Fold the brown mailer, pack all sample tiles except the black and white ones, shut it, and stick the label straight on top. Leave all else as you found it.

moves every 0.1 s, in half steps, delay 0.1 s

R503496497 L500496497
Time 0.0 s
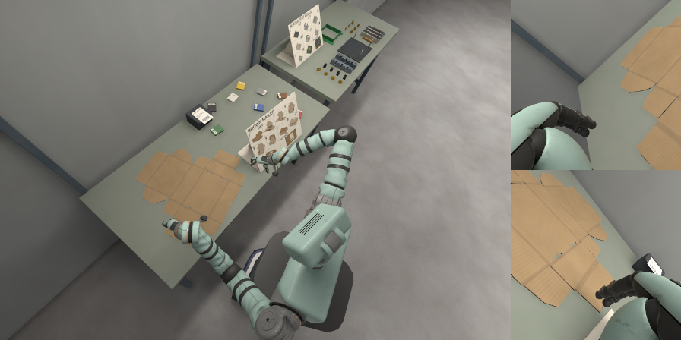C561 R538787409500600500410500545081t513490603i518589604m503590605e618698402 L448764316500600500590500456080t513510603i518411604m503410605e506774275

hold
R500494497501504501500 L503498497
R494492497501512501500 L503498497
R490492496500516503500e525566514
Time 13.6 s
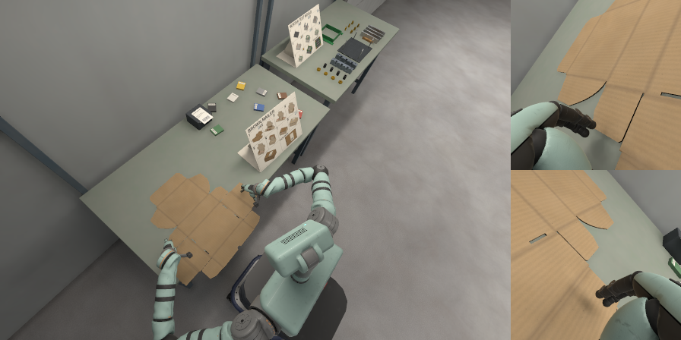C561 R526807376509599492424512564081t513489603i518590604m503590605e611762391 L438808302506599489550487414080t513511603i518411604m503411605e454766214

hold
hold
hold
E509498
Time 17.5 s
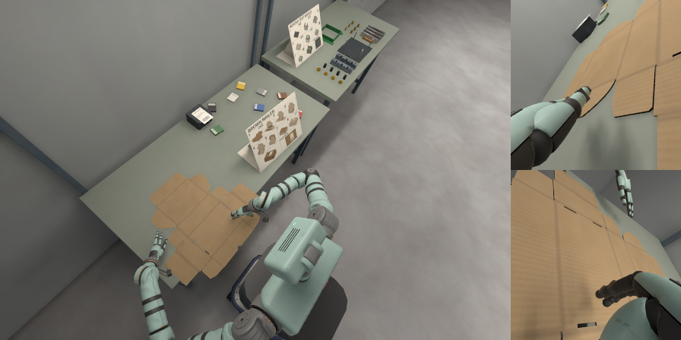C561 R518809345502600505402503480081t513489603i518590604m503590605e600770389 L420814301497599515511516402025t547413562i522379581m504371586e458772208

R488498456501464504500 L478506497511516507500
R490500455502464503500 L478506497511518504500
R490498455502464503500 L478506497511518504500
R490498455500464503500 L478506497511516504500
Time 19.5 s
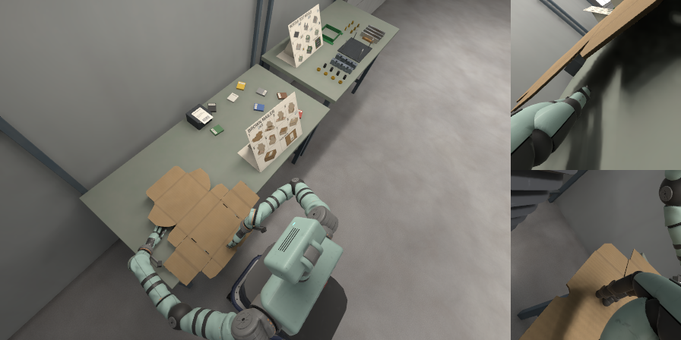C561 R511820321483598513437499423081t513489603i518590604m504591605e587783381 L413826325497595532485531406025t547413562i522379581m504371586e461779240

L511496550
Rm500498500 L510498545
L508498527
hold
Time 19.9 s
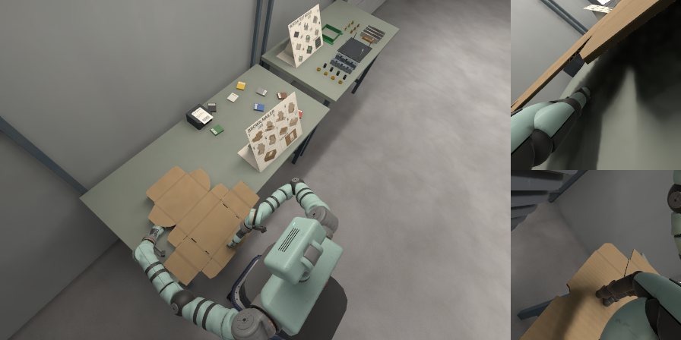C561 R511820321483598513437499423081t513489603i518590604m504591605e587783381 L415826334497595532485531406025t547413562i522379581m504371586e462776249

hold
hold
hold
Rm500498501
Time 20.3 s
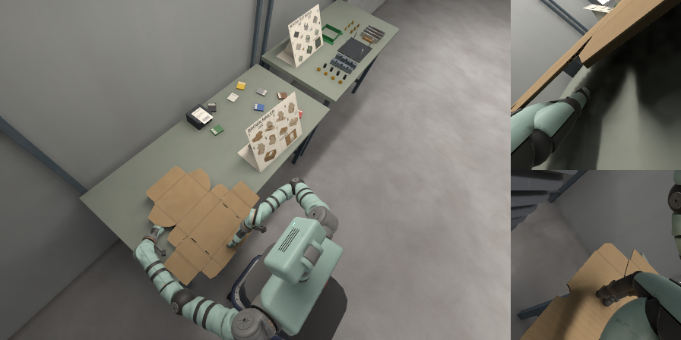C561 R511820321483598513437499423081t513489603i518590604m504590605e587783381 L415826334497595532485531406025t547413562i522379581m504371586e462776249

L503494500
Rm500497501
hold
hold
R500472500496500495500
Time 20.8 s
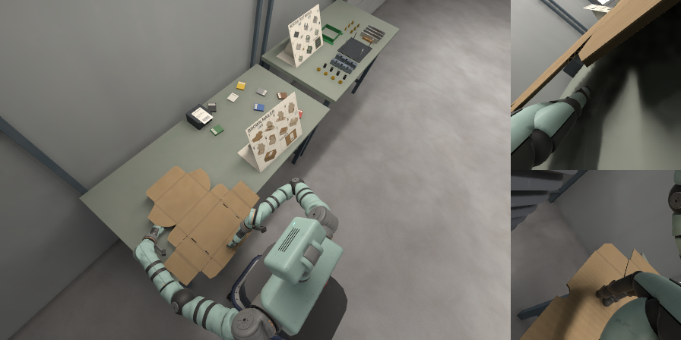C561 R511820321483598513437499423081t513489603i518590604m504590605e587783381 L415826334497595532485531406025t547413562i522379581m504371586e462776249

R497446502493502491500m500497500
R486444511495504494500m500500499
R470452521504506502500m500502499
R458468530513510513500m500502500
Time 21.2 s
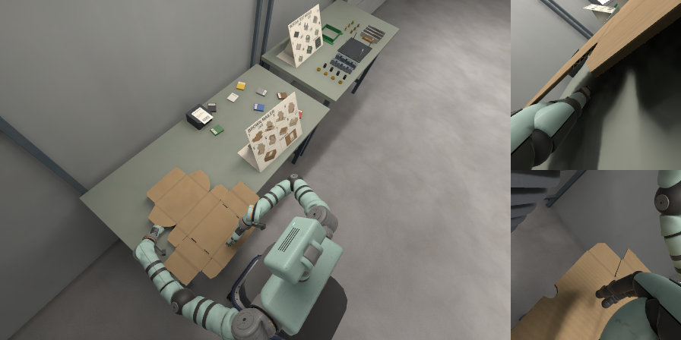C561 R508810323487599511435500424081t513489603i518590604m504588605e581775385 L415826334497595532485531406025t547413562i522379581m504371586e462776249

R450486536516514521500
R446492542518514524500
R446494542520514525500
R456504534517512522500
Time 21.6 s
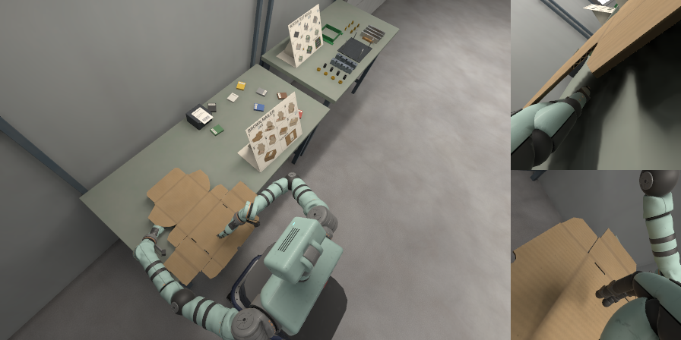C561 R496807332475594524428499431081t513489603i518590604m504590605e579777384 L415826334497595532485531406025t547413562i522379581m504371586e462776249

R467514526514510517500
R481522512509506511500
R495530504
R502532499
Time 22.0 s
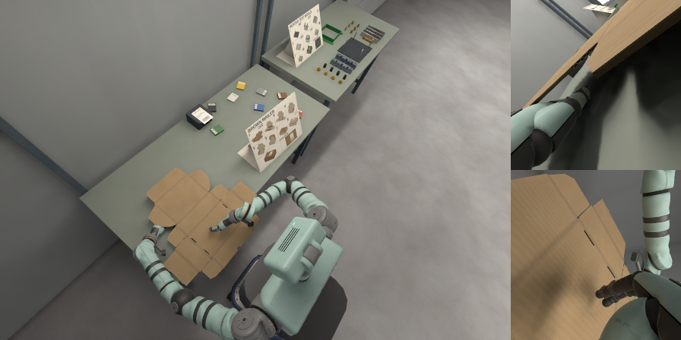C561 R489811337467589533424496435081t513489603i518590604m504589605e579781381 L415826334497595532485531406025t547413562i522379581m504371586e462776249

R503528498501500502500 L503494498
R503518498511500507500 L504484502501502502500
R503512498518500514500 L506474508
R503512498521500517500i502499501 L507470509501502502500
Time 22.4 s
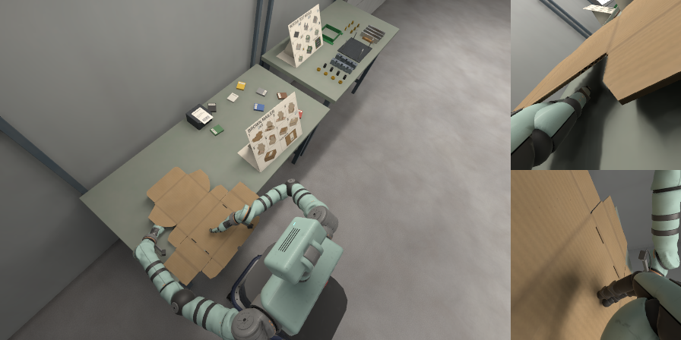C561 R489815337464585538424496435081t511489603i516590604m504589605e582785378 L415824335496594533484532407025t547413562i522379581m504371586e461776249

R504512499519500515500t503501501 L510468510501504504500
R503510500512500509500t504502501 L519448511502506506500
Rt505502501i504498501 L529428511505508506500
R501510502502500499500t506502501 L536422500505512506500t499499500
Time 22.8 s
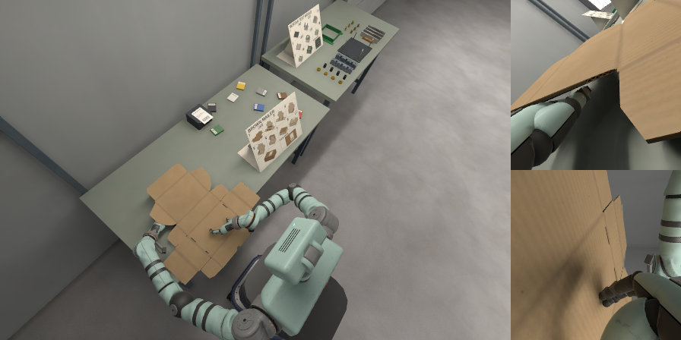C561 R490815337456577547424496435081t509488603i513590603m503589605e584789375 L418815337494594535480533408025t546413562i522379581m504371586e459775244

R501510502t507502501i506498501 L537426486499516506500t499499500e480480465
L541434478493522501500e476468473
Rt508503502i507497502 L546442472488528497500t501500499
Rt509503502i507497502 L553454467485530494500
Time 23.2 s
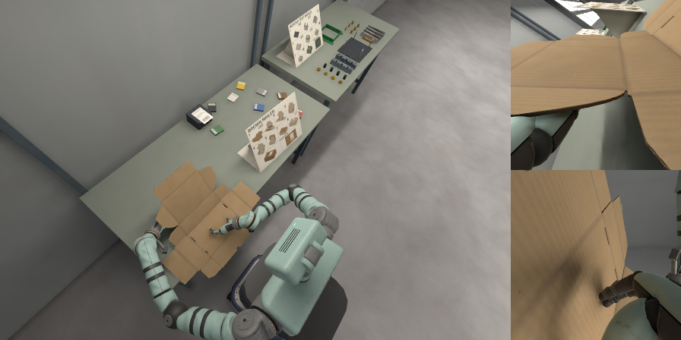C561 R490816337456576547424496435081t509488602i514590603m503589605e584789375 L427800334496594533466530411024t545412563i522379581m504371586e455770237

Rt509503502i507497502 L556466464485530491500
Rt509503502i507496502 L557478463485526487500
L559490462482524484500
Rt509503502 L561502461481520479500
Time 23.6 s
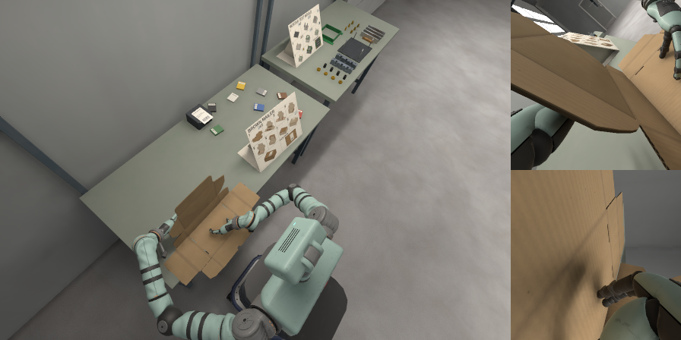C561 R489816337456576547424496435081t511489603i518590604m503589605e584789375 L440794325509597522450523417024t544412562i522379581m504371586e453766233

L561510458482516476500
L562520457483514478500
Rt509504502i505496502 L561528458484512479500t503501500
L559536459484512479500t504501500
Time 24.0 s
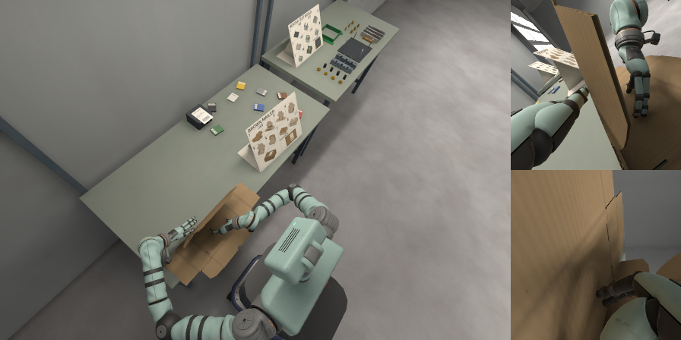C561 R489816337456576547424496435081t512489603i518590604m503589605e584789375 L454798315526596507444521420024t544412562i522379581m504371586e454768228

L553538464487510480500
Ri505495502 L531524478493508488500t505502500
Rt509504502 L509506493496504495500
Ri504494502
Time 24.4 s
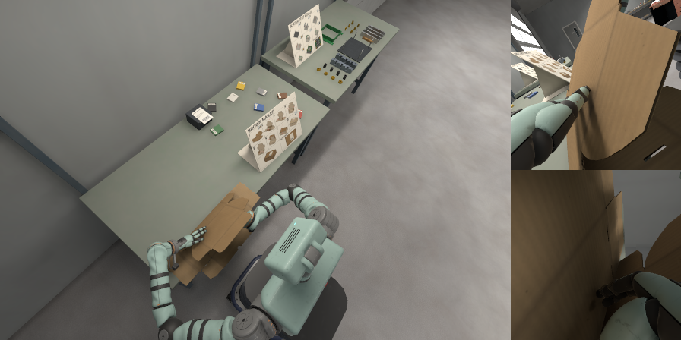C561 R489816337456576547424496435081t512489603i519590604m503589605e584789375 L463805309537593497441521422025t547412562i522379581m504371586e455771226

hold
Rt510505502 Lt502501501
hold
Lt501501501
Ri504493503 L501500502
hold
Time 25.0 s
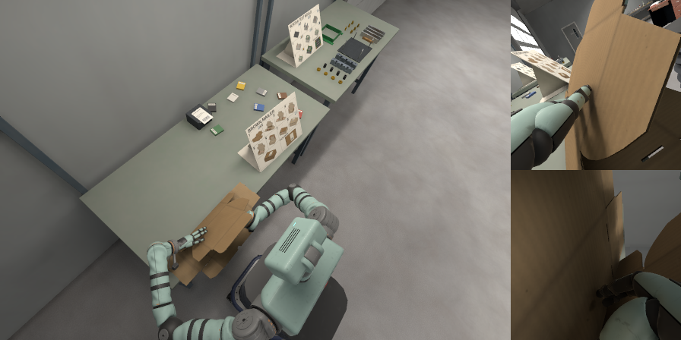C561 R489816337456576547424496435081t512489603i518590604m503589605e584789375 L463805309538593497441521422025t548413562i522379581m504371586e455771226

Lt500501501
Ri503494502 Lt499501502
Ri503494502
L486486511503496508500t500501502
L456462532512492519500t501501501
